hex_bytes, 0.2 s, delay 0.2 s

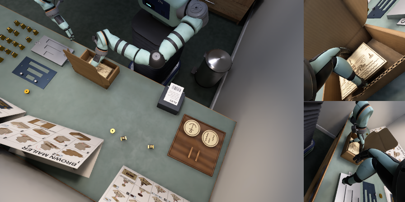R -387 893 712, 0 100 0, 66 0 -75, 62, tips 12 2 105, 17 77 106, 3 76 105. L -234 990 555, -2 100 -2, 49 2 87, 81, tips 13 9 103, 20 -103 97, 3 -94 104. Base. Camera 1022, 8 93 35, 100 -8 0

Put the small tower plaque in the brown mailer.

8008008008008008003C580080080080080080080080080080580984C800800800016800800800800800800800800800800800800
